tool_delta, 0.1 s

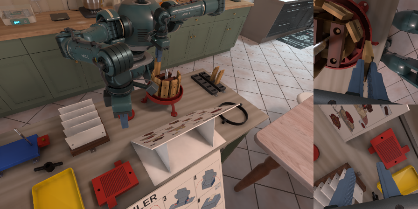R -80 390 314, 0 100 0, 21 0 -98, 36. L 33 430 770, -1 100 1, -52 -1 86, 8. Base. Camera 677, 4 71 70, 100 -6 0

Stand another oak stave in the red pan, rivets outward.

R500500500 L500494504500500500492 B500500500
